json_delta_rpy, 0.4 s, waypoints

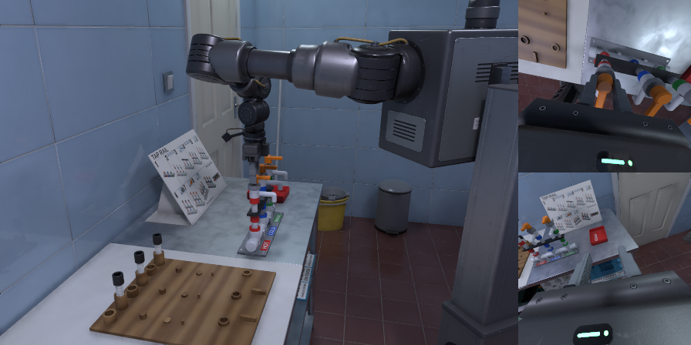R 605 -215 293, 66 67 -35, 71 -70 0, 48. L 482 360 244, 0 0 -100, 83 -56 0, 27. Camera -646 788 682, 88 -35 -33, -37 -93 -1

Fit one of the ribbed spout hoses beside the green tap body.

{"right": {"position": {"x": 0.2, "y": 0.2, "z": -0.2}}, "left": {"position": {"x": -0.2, "y": 0.0, "z": 2.9}, "rotation": {"roll": 0.0, "pitch": -0.1, "yaw": 0.0}, "grip": 0.38}}
